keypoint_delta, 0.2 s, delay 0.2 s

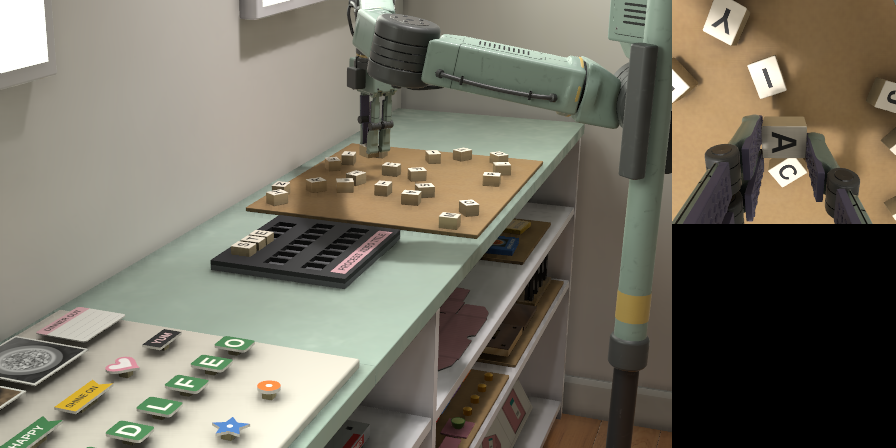R 66 467 1982, -1 100 1, -52 -1 85, 29. Base. Camera 547, 0 30 95, 100 0 0

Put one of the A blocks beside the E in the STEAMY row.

R446500388490500524514502470 B500500500
